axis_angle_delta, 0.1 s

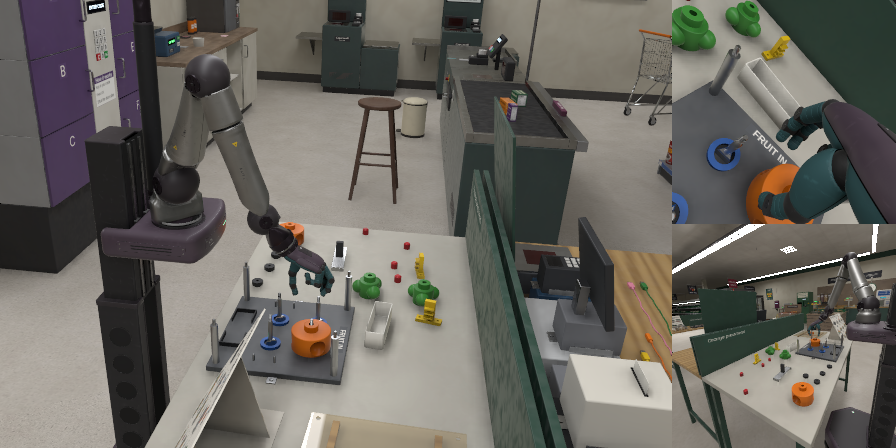R 427 -80 147, 1 0 -100, 97 24 1, 55, tips 15 11 125, 24 82 125, 6 82 125, -10 40 62, -22 40 57. Base. Camera 647 -1486 964, -10 91 -40, 99 13 4

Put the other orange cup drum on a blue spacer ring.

position: -1.9 6.5 0.4; rotation: 0.00 0.00 1.00 18.0; gripper: 5.5; thumb: 0.0 0.1 0.0; index: 0.0 -0.1 0.0; middle: 0.1 0.0 0.0; ring: 0.0 0.1 0.1; little: 0.0 0.0 0.0
